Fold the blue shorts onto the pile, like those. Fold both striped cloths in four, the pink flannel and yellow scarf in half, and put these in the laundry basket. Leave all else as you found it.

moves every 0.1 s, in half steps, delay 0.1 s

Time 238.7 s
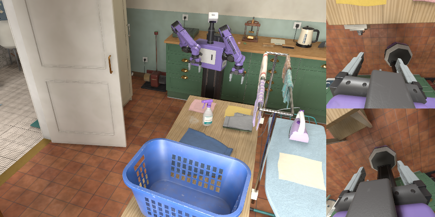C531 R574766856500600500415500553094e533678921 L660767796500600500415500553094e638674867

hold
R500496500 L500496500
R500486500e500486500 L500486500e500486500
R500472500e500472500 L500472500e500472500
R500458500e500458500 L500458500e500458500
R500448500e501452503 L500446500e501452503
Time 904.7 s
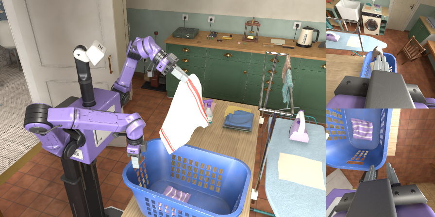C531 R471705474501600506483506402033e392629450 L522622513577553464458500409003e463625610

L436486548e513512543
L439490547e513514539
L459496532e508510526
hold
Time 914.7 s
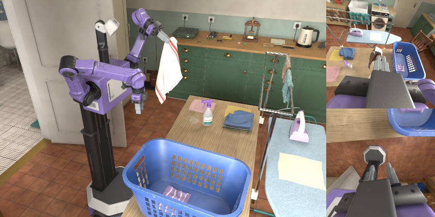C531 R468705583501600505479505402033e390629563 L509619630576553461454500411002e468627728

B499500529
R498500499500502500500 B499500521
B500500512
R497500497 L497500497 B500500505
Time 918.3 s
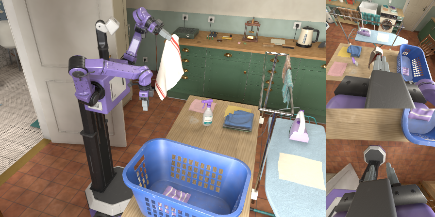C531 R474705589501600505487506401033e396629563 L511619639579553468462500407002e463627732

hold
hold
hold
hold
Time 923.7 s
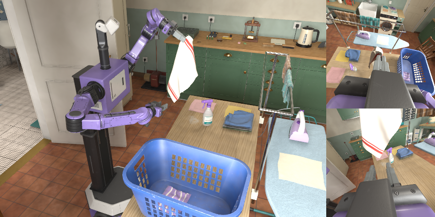C531 R501705600549516586587502450033e395687527 L532619632579553468462500407002e476632721

R502498505505494494500 L503500499
hold
hold
hold
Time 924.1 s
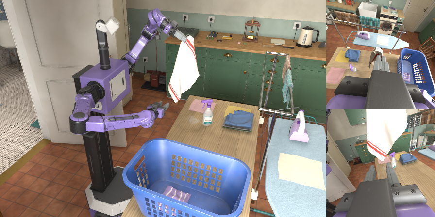C531 R502705601546510588589500453033e397688527 L532619632579553468462500407002e476632721

hold
hold
hold
hold
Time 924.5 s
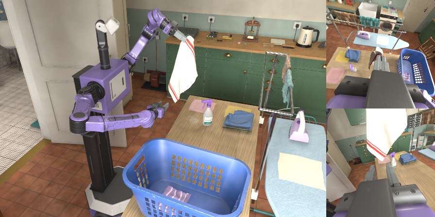C531 R502705601546511588589500453033e397688527 L532619631579553468462500407002e476632721

hold
hold
hold
hold
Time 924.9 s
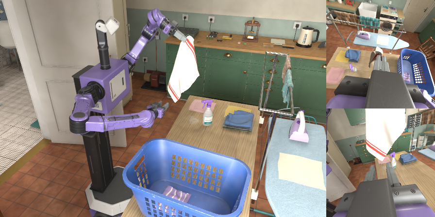C531 R501705601546511588588500453033e397688527 L532619632579553468462500407002e476632721

hold
hold
hold
hold
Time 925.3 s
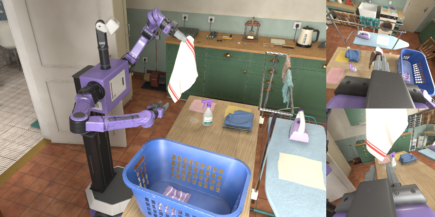C531 R501705601546511588588500453033e397688527 L532619632579553468462500407002e476632721

hold
hold
hold
hold
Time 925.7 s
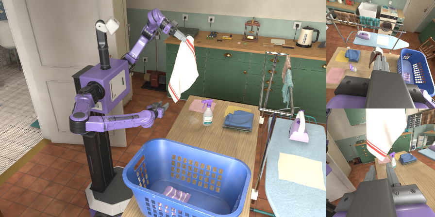C531 R502705601546511588588500453033e397688527 L532619632579553468462500407002e476632721

hold
hold
hold
hold
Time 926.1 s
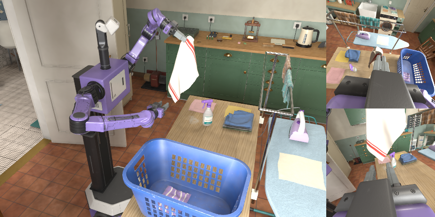C531 R501705601546511588588500453033e397688527 L532619632579553468462500407002e476632721

hold
hold
hold
hold
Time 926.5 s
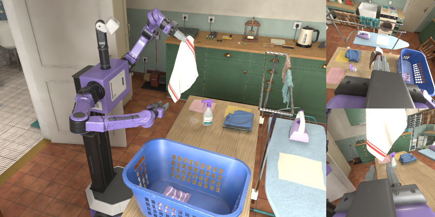C531 R501705601546511588588500453033e397688527 L532619632579553468462500407002e476632721

hold
hold
hold
hold
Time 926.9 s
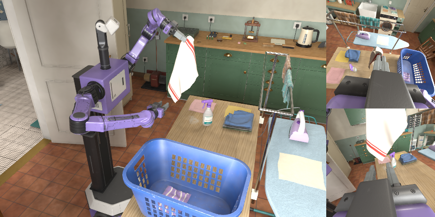C531 R501705601546511588588500453033e397688527 L532619632579553468462500407002e476632721

hold
hold
hold
hold
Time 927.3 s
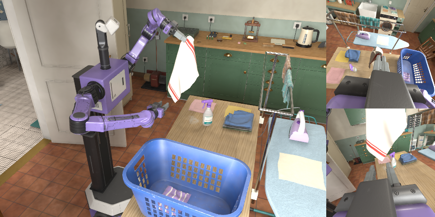C531 R501705601546511588588500453033e397688527 L532619632579553468462500407002e476632721

hold
R502500501 L497498503500508500500
R501502503 L493498506500518500500
R503502503 L492500507500524500500
R502502505503498499500 L492500507500526500500
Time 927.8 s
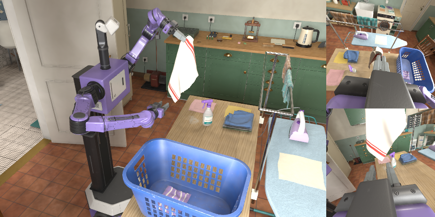C531 R502706601546510588589500453033e397688527 L531619632576553461454500411002e477634724

R503502503 L492500507500526500500
L490498507500526500500
R502502501 L489500506499528502500
R502502501500498500500 L489498506500528500500e521526525
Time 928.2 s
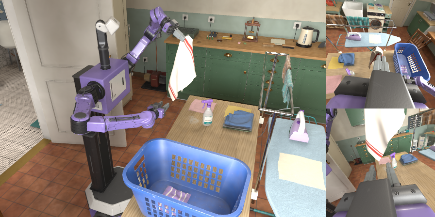C531 R502706602546509589589500454033e398688527 L530619633568553449440500420002e480637730

R503502503 L488498508500530500500e521528521
R503504503 L490500508500530500500
R503504503503498499500 L490500508499530502500
R503502503 L488500508499530502500
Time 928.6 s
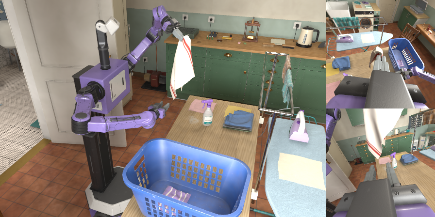C531 R503707602545509589589500455033e399689527 L528619635557553437425500433002e484642734

L488500508500532500500
R501502503 L488500508500532500500
R503502503 L488500508500532500500
R503504503501498498500 L488498508500532500500
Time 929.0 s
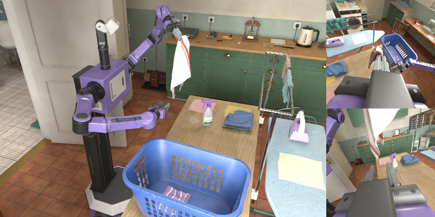C531 R503707602544508589590500456033e400689527 L525619636545553428415500448002e486645736

R503502503 L488500508500534500500
R504502502503498499500 L488500508500534500500e520524500
R503502503 L487500509500534500500e520522496
R503502503 L487500509500534500500
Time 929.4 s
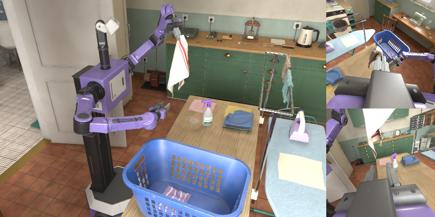C531 R504707603543507590590500457033e401689528 L523619638526553419405500470002e489650737

R503502503500498500500 L487500509500532500500
R503502503 L486500507500532500500
R503504503503498499500 L486500507500532500500
R502502505 L486500507502532501500
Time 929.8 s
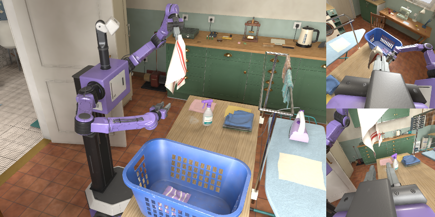C531 R504708604542506590591500458033e402689528 L521619639511553416401501488002e491652737

R503502503 L488500508500530500500
R503502503 L488500508500530500500
R503502503500498500500 L488500508500530500500
R504502506 L486498507500530500500
